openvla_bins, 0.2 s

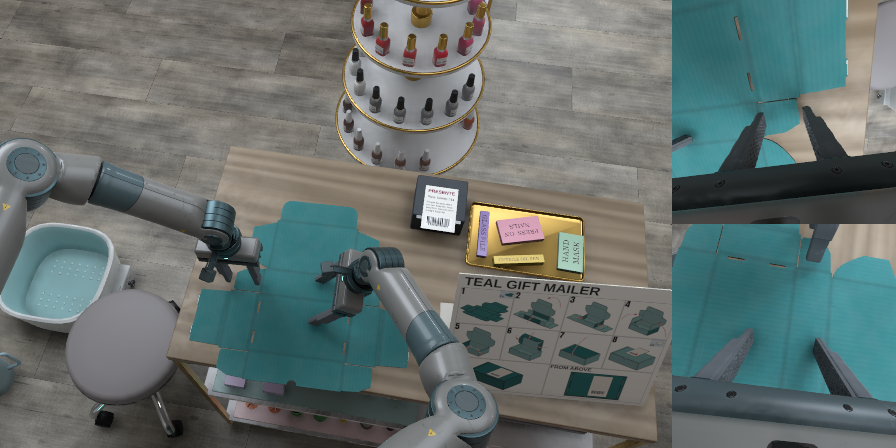R -39 170 1403, -49 35 80, 13 -88 46, 90. L -211 120 1421, 8 47 88, -99 -8 13, 56. Base. Camera 1339, -1 -47 -88

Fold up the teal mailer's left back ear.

128 128 128 128 128 128 179 129 131 134 128 128 128 111 128 128 128
